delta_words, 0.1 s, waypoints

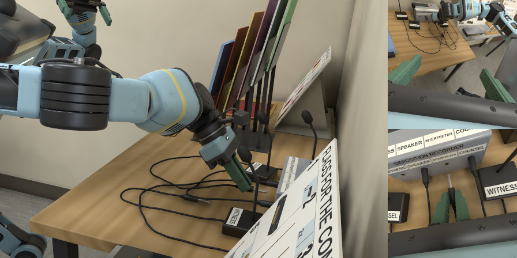R 131 383 761, 59 79 -19, -31 1 -95, 12. L -293 80 1144, 46 50 -73, -79 -14 -59, 110. Camera 434, 2 33 94, 100 -6 0

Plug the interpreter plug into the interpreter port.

R right 16 near 6 tipright 1 close 12 L right 0
